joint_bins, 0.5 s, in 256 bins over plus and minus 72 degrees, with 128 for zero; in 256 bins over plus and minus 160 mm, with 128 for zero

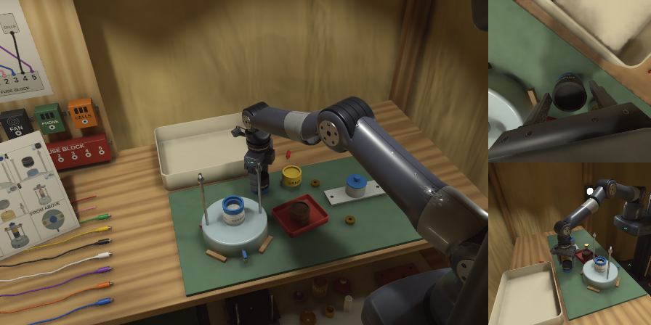R joints -22 81 28 0 71 -30, 675 250 860, 0 0 -100, 79 -61 0, 75. Torso joints 582. Base. Camera -299 498 1761, 75 -16 -64, -24 -97 -5

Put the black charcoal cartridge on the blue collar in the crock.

128 129 128 128 128 128 112 128 128 128 128
